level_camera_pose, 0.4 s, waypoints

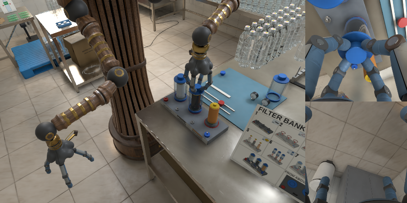R -505 932 532, 0 100 0, 27 0 -96, 195, tips 0 -110 179, 109 0 179, 0 109 179, -109 0 179. L 178 706 834, 0 100 0, 54 0 84, 36, tips 0 28 178, 28 0 178, -1 -28 178, -28 0 178. Base. Camera 924, -6 69 72, 100 8 0
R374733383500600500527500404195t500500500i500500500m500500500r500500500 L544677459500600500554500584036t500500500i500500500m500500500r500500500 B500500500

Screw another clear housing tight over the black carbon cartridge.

L544676458500600500597500523022t500491496i486500494m501514494r512499495
